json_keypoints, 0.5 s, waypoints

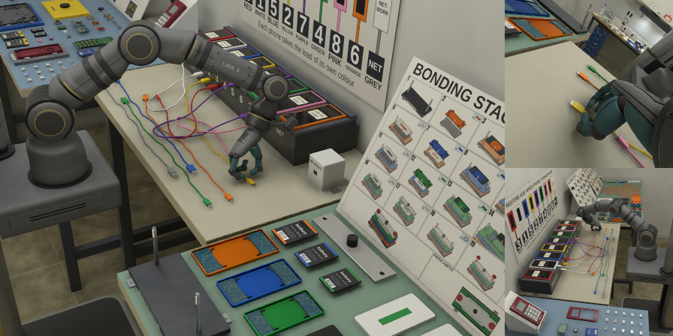R 432 -252 6, 6 -21 -98, -100 -4 -5, 6, tips 15 26 90, 15 52 90, 6 36 62. Base. Camera -144 -1317 802, 41 74 -54, 88 -47 2
{"arm": {"points": [425.0, -227.1, 123.1, 444.8, -251.3, 6.5, 419.0, -252.3, 5.2], "thumb": [14.7, 25.6, 89.6], "index": [15.0, 52.0, 90.3], "middle": [5.6, 36.2, 61.7]}, "base": [0.0, 0.0, 0.000]}

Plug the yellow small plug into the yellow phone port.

{"arm": {"points": [424.3, -227.4, 112.1, 445.2, -251.4, -4.4, 417.9, -252.7, -5.8], "thumb": [14.7, 24.7, 90.7], "index": [14.3, 54.8, 92.0], "middle": [5.4, 36.2, 62.3]}, "base": [0.0, 0.1, 0.000]}
